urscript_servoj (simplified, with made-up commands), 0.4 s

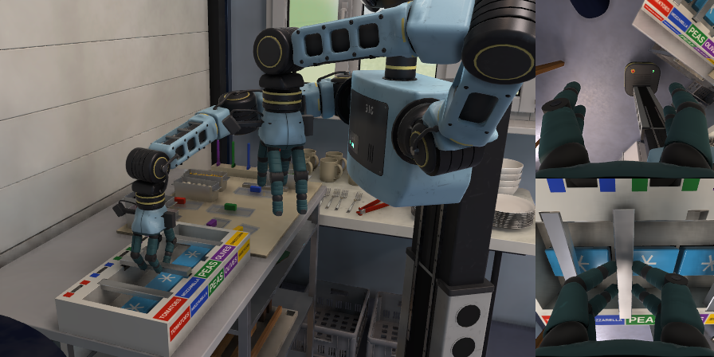R joints 83 10 -98 58 -91 78 -11, 561 -48 91, 0 0 -100, -50 -86 0, 15, tips 18 -16 130, 19 16 130, -19 16 130, -19 -16 130. L joints -10 131 33 127 -47 80 -42, 347 222 338, 0 0 -100, 0 -100 0, 112, tips 19 66 131, 19 -66 131, -19 -66 131, -19 66 131. Torso joints 783. Base. Camera 521 981 619, -19 -93 -32, -98 19 1
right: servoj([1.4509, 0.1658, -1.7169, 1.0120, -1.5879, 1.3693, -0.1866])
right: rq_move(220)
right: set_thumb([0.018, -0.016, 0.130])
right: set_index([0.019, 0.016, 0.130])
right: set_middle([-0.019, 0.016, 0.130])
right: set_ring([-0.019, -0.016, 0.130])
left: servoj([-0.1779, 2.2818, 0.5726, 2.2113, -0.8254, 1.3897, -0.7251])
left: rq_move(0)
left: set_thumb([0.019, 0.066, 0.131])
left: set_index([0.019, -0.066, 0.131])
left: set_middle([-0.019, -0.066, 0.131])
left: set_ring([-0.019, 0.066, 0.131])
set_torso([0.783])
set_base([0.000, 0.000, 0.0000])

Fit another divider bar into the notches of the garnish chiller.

right: servoj([1.4262, 0.1558, -1.7261, 0.9901, -1.5980, 1.3458, -0.1948])
right: rq_move(254)
right: set_thumb([0.019, 0.000, 0.124])
right: set_index([0.019, -0.011, 0.115])
right: set_middle([-0.019, -0.012, 0.115])
right: set_ring([-0.019, 0.012, 0.116])
set_base([0.000, 0.000, 0.0001])
